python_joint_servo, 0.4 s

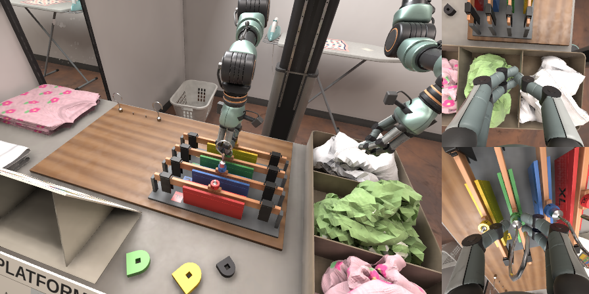R joints 41 -7 42 -5 -83 18, 613 -167 962, 0 0 -100, 98 -21 0, 18, tips 0 -18 146, 12 17 146, -12 18 147. L joints 33 5 68 30 -100 3, 588 181 1046, 1 -42 -91, -100 0 -1, 0, tips 0 6 144, 12 -3 146, -12 -3 146. Torso joints 937. Base. Camera 1127 -69 1397, -74 -18 -64, -29 96 6
right.servo_j([0.714, -0.123, 0.733, -0.095, -1.448, 0.308])
right.gripper.move(0.018)
right.move_thumb(0.000, -0.018, 0.146)
right.move_index(0.012, 0.017, 0.146)
right.move_middle(-0.012, 0.018, 0.147)
left.servo_j([0.567, 0.089, 1.185, 0.516, -1.742, 0.045])
left.gripper.move(0.000)
left.move_thumb(0.000, 0.006, 0.144)
left.move_index(0.012, -0.003, 0.146)
left.move_middle(-0.012, -0.003, 0.146)
torso.move(0.937)
base.move(0.000, 0.000, 0.000)

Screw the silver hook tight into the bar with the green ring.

right.servo_j([0.717, -0.120, 0.730, -0.091, -1.448, -0.569])
right.gripper.move(0.000)
right.move_thumb(0.000, -0.010, 0.145)
right.move_index(0.012, 0.008, 0.147)
right.move_middle(-0.012, 0.010, 0.147)
left.move_thumb(0.000, 0.005, 0.144)
left.move_index(0.012, -0.002, 0.146)
left.move_middle(-0.012, -0.002, 0.146)
